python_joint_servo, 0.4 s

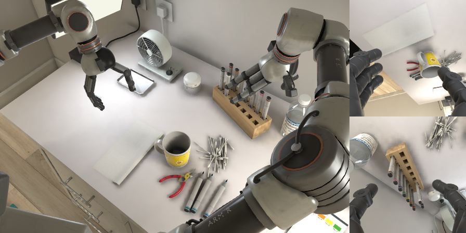R joints -35 134 21 67 -41 76 59, 619 -467 245, 17 13 -98, -46 89 4, 83, tips 0 -56 145, 23 103 129, 0 45 147, -23 103 129. L joints 101 11 -86 64 -63 92 5, 552 -46 204, -20 -31 -93, 64 -76 12, 85, tips 0 56 146, 23 -46 147, 0 -46 147, -23 -46 147. Torso joints 497. Base. Camera -41 -391 910, 61 17 -78, 23 -97 -4
right.servo_j([-0.603, 2.338, 0.368, 1.176, -0.723, 1.334, 1.032])
right.gripper.move(0.083)
right.move_thumb(0.000, -0.056, 0.145)
right.move_index(0.023, 0.103, 0.129)
right.move_middle(0.000, 0.045, 0.147)
right.move_ring(-0.023, 0.103, 0.129)
left.servo_j([1.761, 0.197, -1.500, 1.121, -1.095, 1.604, 0.088])
left.gripper.move(0.085)
left.move_thumb(0.000, 0.056, 0.146)
left.move_index(0.023, -0.046, 0.147)
left.move_middle(0.000, -0.046, 0.147)
left.move_ring(-0.023, -0.046, 0.147)
torso.move(0.497)
base.move(0.000, 0.000, 0.000)

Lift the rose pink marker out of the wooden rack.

right.servo_j([-0.827, 2.385, 0.483, 0.924, -0.597, 1.313, 0.688])
right.gripper.move(0.053)
right.move_thumb(0.000, -0.042, 0.145)
right.move_middle(0.000, 0.026, 0.147)
left.servo_j([1.728, 0.138, -1.461, 1.088, -1.024, 1.444, 0.445])
left.gripper.move(0.054)
left.move_thumb(0.000, 0.041, 0.145)
left.move_index(0.023, -0.028, 0.147)
left.move_middle(0.000, -0.028, 0.147)
left.move_ring(-0.023, -0.028, 0.147)
